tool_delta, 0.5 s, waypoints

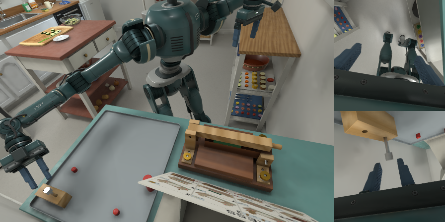R -450 493 221, 57 50 -66, 75 0 66, 33. L 306 327 735, 0 100 0, -81 0 -59, 110. Base. Camera 613, -7 70 71, 100 10 0

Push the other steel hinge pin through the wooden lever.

R500502534500500499500 L500500500 B500500500
